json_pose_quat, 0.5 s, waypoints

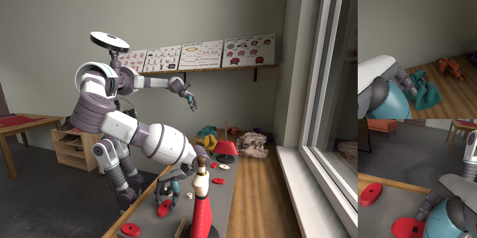R 475 -530 847, -14 -37 -92, -94 33 1, 23, tips 21 25 153, 23 84 155, 9 54 82. L 573 244 1123, 38 -9 -92, -24 -97 0, 43, tips 22 -14 153, 22 -101 155, 9 -54 93. Base. Camera 639 -1113 1378, -14 96 -25, 99 14 -4
{"right": {"position": [0.475, -0.530, 0.847], "rotation": [0.165, 0.566, -0.800, 0.114], "gripper": 0.023, "thumb": [0.021, 0.025, 0.153], "index": [0.023, 0.084, 0.155], "middle": [0.009, 0.054, 0.082]}, "left": {"position": [0.573, 0.244, 1.123], "rotation": [0.023, 0.973, -0.120, 0.196], "gripper": 0.043, "thumb": [0.022, -0.014, 0.153], "index": [0.022, -0.101, 0.155], "middle": [0.009, -0.054, 0.093]}, "base": [0.000, 0.000, 0.000]}

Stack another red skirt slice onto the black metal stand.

{"right": {"position": [0.528, -0.490, 0.874], "rotation": [0.156, 0.628, -0.752, 0.127], "gripper": 0.009, "thumb": [0.023, 0.034, 0.152], "index": [0.024, 0.076, 0.153], "middle": [0.009, 0.055, 0.079]}, "left": {"position": [0.572, 0.244, 1.123], "middle": [0.009, -0.055, 0.092]}}
